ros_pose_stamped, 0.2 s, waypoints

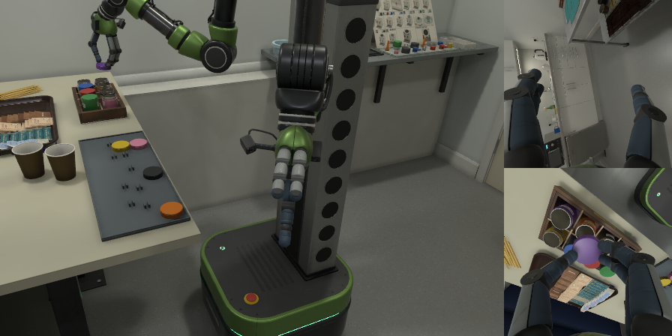R 445 -462 906, 14 -1 -99, -63 77 -9, 30, tips 0 -24 145, 12 22 147, -12 23 147. L 323 599 952, 48 75 -45, -25 -38 -89, 126, tips 0 75 145, 12 -74 147, -12 -74 147. Base. Camera 573 1020 1306, -36 -79 -50, -91 41 3
right_pose: {position: {x: 0.4449, y: -0.4620, z: 0.9064}, orientation: {x: -0.335, y: 0.940, z: -0.026, w: 0.064}}
right_gripper: {position: 0.0295}
right_thumb: {thumb_x: 0.0000, thumb_y: -0.0239, thumb_z: 0.1446}
right_index: {index_x: 0.0115, index_y: 0.0224, index_z: 0.1466}
right_middle: {middle_x: -0.0115, middle_y: 0.0229, middle_z: 0.1469}
left_pose: {position: {x: 0.3228, y: 0.5990, z: 0.9524}, orientation: {x: -0.818, y: 0.241, z: -0.147, w: 0.501}}
left_gripper: {position: 0.1261}
left_thumb: {thumb_x: 0.0000, thumb_y: 0.0752, thumb_z: 0.1454}
left_index: {index_x: 0.0115, index_y: -0.0741, index_z: 0.1465}
left_middle: {middle_x: -0.0115, middle_y: -0.0741, middle_z: 0.1465}
base: {forward: 0.0000, left: 0.0000, turn_left: 0.000}

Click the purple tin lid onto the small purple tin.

right_pose: {position: {x: 0.4478, y: -0.5152, z: 0.8938}, orientation: {x: -0.332, y: 0.940, z: -0.031, w: 0.074}}
right_gripper: {position: 0.0148}
right_thumb: {thumb_x: 0.0000, thumb_y: 0.0010, thumb_z: 0.1346}
right_index: {index_x: 0.0115, index_y: 0.0024, index_z: 0.1394}
right_middle: {middle_x: -0.0115, middle_y: 0.0019, middle_z: 0.1388}
left_pose: {position: {x: 0.3227, y: 0.5988, z: 0.9524}, orientation: {x: -0.818, y: 0.241, z: -0.147, w: 0.501}}
base: {forward: 0.0000, left: -0.0002, turn_left: 0.000}
